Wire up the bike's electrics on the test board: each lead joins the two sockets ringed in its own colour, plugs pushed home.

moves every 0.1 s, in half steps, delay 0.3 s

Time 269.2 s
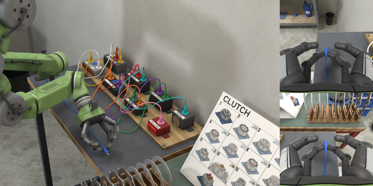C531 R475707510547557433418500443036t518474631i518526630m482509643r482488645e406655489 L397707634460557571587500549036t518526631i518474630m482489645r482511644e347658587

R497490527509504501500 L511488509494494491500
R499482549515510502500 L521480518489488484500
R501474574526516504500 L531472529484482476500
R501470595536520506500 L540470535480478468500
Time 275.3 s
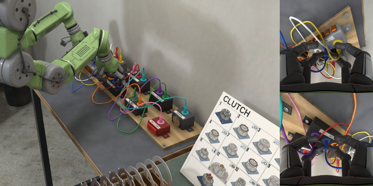C531 R474706620516591539405504532036t518474631i518526630m482508642r482487645e428652528 L444706668542591496508501600036t518526631i518474630m482488645r482510643e375655607

hold
hold
Rm500505500r500498499
Rm500510500r500490499
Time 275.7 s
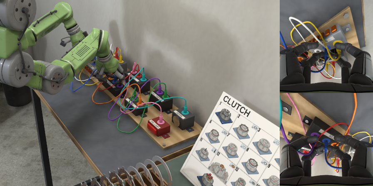C531 R474706620517591539405504532036t518474631i518526630m482508642r482487645e428652528 L444706668542591496508501600036t518526631i518474630m482488645r482510643e375655606

Rm500510499
Rm500512501r500490500
R500500500m500504503r500500502
Rm500498503r500504502
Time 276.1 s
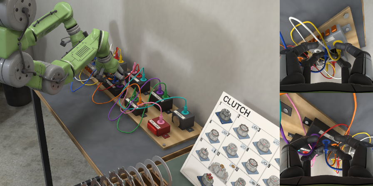C531 R474707620516591538405504532036t518474631i518526630m482511642r482485644e428653528 L444706668542591496508501600036t518526631i518474630m482488645r482510643e375655606

Rm500496503r500506502
Rm500497502
hold
hold
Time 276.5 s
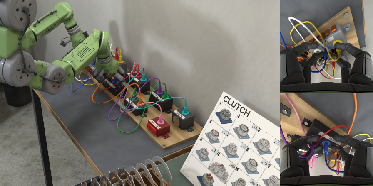C531 R474708620516591537405504532036t518474631i518526630m482520644r482479645e428653528 L444706668542591496508501600036t518526631i518474630m482488645r482510642e375655606

hold
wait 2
R499502502
hold
R500500500
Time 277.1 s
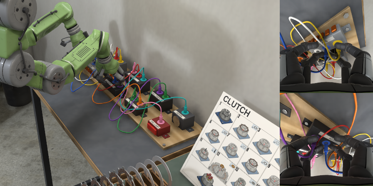C531 R474708620516591537405504532036t518474631i518526630m482517646r482483646e428652528 L444706668542591496508501600036t518526631i518474630m482488645r482510642e375655606

hold
Lm500494500r500507500
Lm500490499r500508498
Lr500508498
Lm500494500r500509499
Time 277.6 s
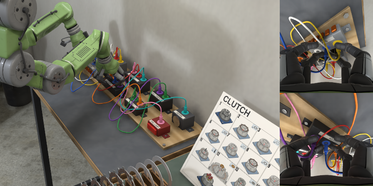C531 R474708620516591537405504532036t518474631i518526630m482517646r482483646e428652529 L444706668542591496508501600036t518526631i518474630m482488645r482510642e375655606

Lm500501501r500505503
Lm500504502r500499503
Lm500504502r500495503
Lr500497503
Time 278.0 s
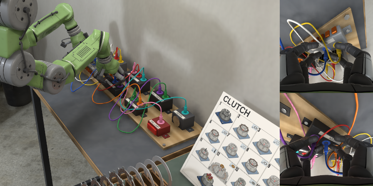C531 R474708621516591537405504532036t518474631i518526630m482517646r482483646e428652528 L444708668541591495508501600036t518526631i518474630m482479644r482517640e375655606

Lr500500503
Lr500503503
hold
Lr500502502
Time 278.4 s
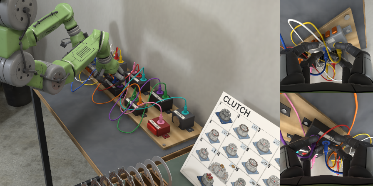C531 R474708620516591537405504532036t518474631i518526630m482516646r482483646e428652528 L444708668541591496508501600036t518526631i518474630m482483646r482514644e375655606

hold
R498498499
R501488498502500501500 L501490498
R501478498502500504500 L501480498502500501500
R501474498 L499474497
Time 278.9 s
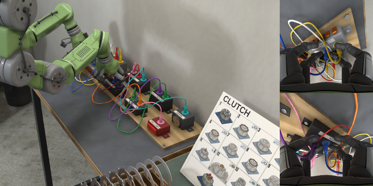C531 R474708620516591537405504532036t518474631i518526630m482516646r482483646e428652528 L444708668541591496508501600036t518526631i518474630m482483646r482515646e375655606

R501474498502500504500 L499474497503500499500
R501482498 L499484497
R501494498
hold
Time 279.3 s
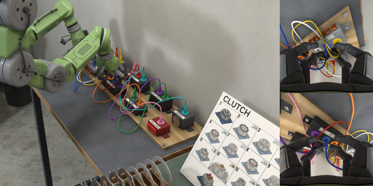C531 R474704621514591538405502532036t518474631i518526630m482517646r482483646e429652528 L444704668541591496508500600036t518526631i518474630m482483646r482515646e375654606

hold
Lm500505500r500494500
Lm500517494r500482493
L499498497m500517493r500483492
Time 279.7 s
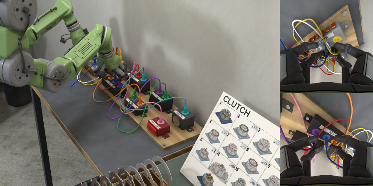C531 R474703621513591539405500532036t518474631i518526630m482517646r482483646e429651529 L444703668541591497508500600036t518526631i518474630m482483646r482516647e375654606

Lm500514493
Lm500517491r500483491
Lm500517491r500483491
hold
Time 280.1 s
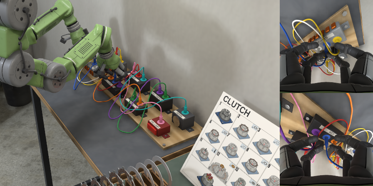C531 R474703621513591539405500532036t518474631i518526630m482517646r482483646e429651529 L444703668541591497508500600036t518526631i518474630m482491644r482508644e375654606

hold
hold
hold
hold
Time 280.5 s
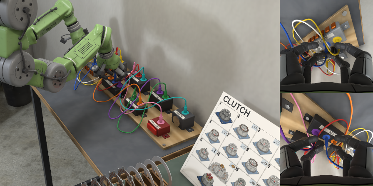C531 R474703621513591539405500532036t518474631i518526630m482517646r482483646e429651529 L444703668541591497508500600036t518526631i518474630m482491644r482508644e375654606

L500496496
L500494496
hold
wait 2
Rm500485496r500515496
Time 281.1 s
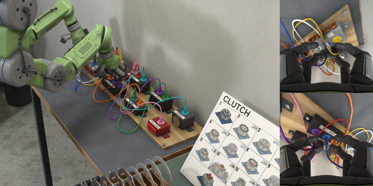C531 R474703621513591539405500532036t518474631i518526630m482517646r482483646e429651529 L444703668541591497508500600036t518526631i518474630m482491644r482508644e375654606

Rm500483493r500517493
Rm500483493r500517493
Rm500483491r500517491
Rm500483491r500517491
hold
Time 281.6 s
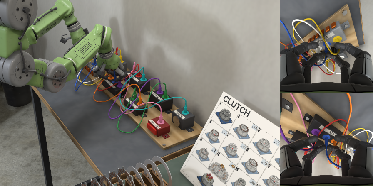C531 R474703621513591539405500532036t518474631i518526630m482509644r482491644e429651529 L444703667541591497508500600036t518526631i518474630m482491644r482508644e375654606

hold
hold
hold
hold
hold
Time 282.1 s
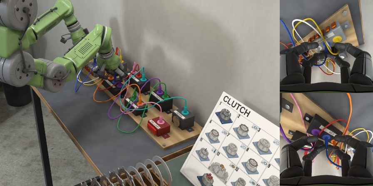C531 R474703621513591539405500532036t518474631i518526630m482509644r482491644e429651529 L444703667541591497508500600036t518526631i518474630m482491644r482508644e375654606

R499496494
R499494494
hold
R499496497500500500500
hold
L498498496
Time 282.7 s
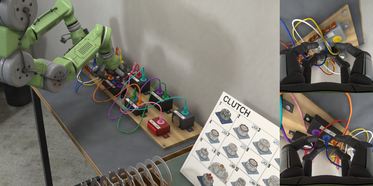C531 R474703620513591539405500532036t518474631i518526630m482509644r482491644e429651528 L444703668541591497508500600036t518526631i518474630m482491644r482508644e375654606

R499504497 L498506499
R500514496 L500514500
R499518494 L499520497
R499522494 L498522496
R499528494 L498526496
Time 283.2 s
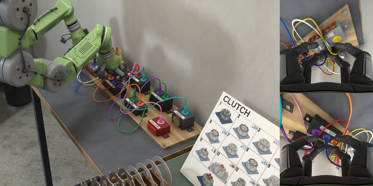C531 R474703621513591539405500532036t518474631i518526630m482509644r482491644e429651529 L444703668541591497508500600036t518526631i518474630m482491644r482508644e375654606

R499532494 L498530496
R497534493 L498528496
R499532494 L497532493
R499532494 L500532493498500506500
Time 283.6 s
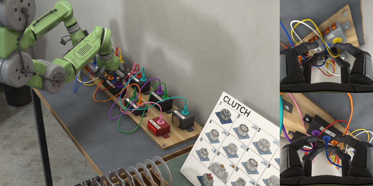C531 R474704621514590540405501532036t518474631i518526630m482509643r482491643e429652528 L444705668542591498508499600036t518526631i518474630m482491643r482508643e375655606

R499532494
hold
hold
R500522496 L500522496
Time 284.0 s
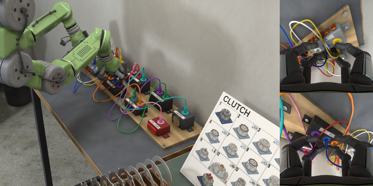C531 R474705621514590541405501532036t518474631i518526630m482508643r482491643e429652528 L444705668543590499508498600036t518526631i518474630m482491642r482509643e375655606

R500514496 L502514497
R500506496 L502506497
R499500497 L501500498
R499500497 L501498498
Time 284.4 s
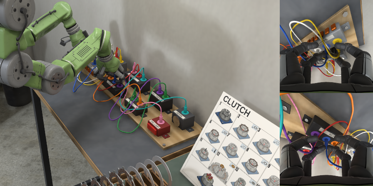C531 R474705621514590541405501532036t518474631i518526630m482508643r482491643e429652528 L444705668543590498507498600036t518526631i518474630m482492643r482509643e375655606

R499500497 L502500497
hold
hold
hold
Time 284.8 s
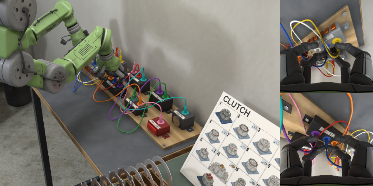C531 R474705621513591539405500532036t518474631i518526630m482509643r482491643e429652529 L444705668541591497508500600036t518526631i518474630m482491643r482508643e375655606

hold
R500504496
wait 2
R499504497 Lm500498499r500502499
Lm500492498r500508498
hold
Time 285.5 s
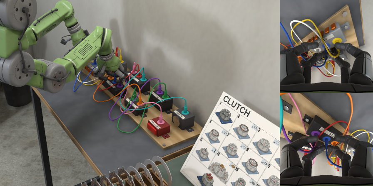C531 R474704621513591539405500532036t518474631i518526630m482509643r482491643e429651529 L444704668541591497508500600036t518526631i518474630m482491643r482508643e375654606

Lm500491498r500508498
Lm500495502r500506502
Lm500500503r500501503
Lm500504503r500497503
Lm500503503r500497503
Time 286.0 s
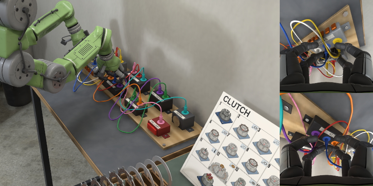C531 R474705621513591539405500532036t518474631i518526630m482509643r482491643e429651529 L445705668541591497508500600036t518526631i518474630m482484641r482515641e375655606

Lm500501503r500499502
hold
Lr500500501
hold
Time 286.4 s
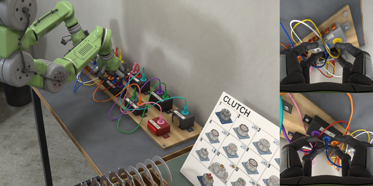C531 R474705621513591539405500532036t518474631i518526630m482509643r482491643e429651529 L445705668541591497508500600036t518526631i518474630m482484644r482516645e375655606

hold
hold
hold
L500500500
hold
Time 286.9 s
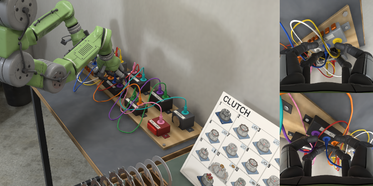C531 R474705621513591539405500532036t518474631i518526630m482509643r482491643e429651529 L445705668541591497508500600036t518526631i518474630m482484647r482516647e375655606

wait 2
Rm500509499r500491499
Rm500508498r500492498
Rm500508498r500492498
Rm500509501r500492501
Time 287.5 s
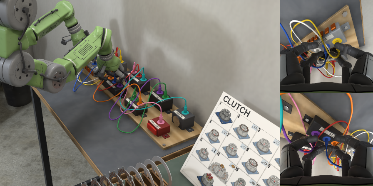C531 R474705621513591539405500532036t518474631i518526630m482509643r482491643e429651529 L445705668541591497508500600036t518526631i518474630m482484647r482516647e376655606

Rm500503503r500497503
Rm500498503r500502503
Rm500496503r500503503
Rm500498502r500502502
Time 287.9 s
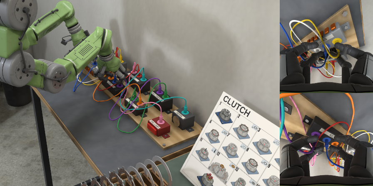C531 R474705621513591538405500532036t518474631i518526630m482517641r482483641e429652529 L445705668541591497508500600036t518526631i518474630m482484647r482516647e376655606

R499500497m500500502 L499500497
Rr500500501
hold
hold
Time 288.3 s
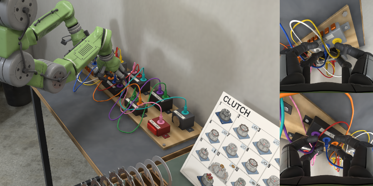C531 R474705621513591539405500532036t518474631i518526630m482516645r482484645e429652529 L445705668541591497508500600036t518526631i518474630m482484647r482516647e375655606

hold
hold
hold
R498496499
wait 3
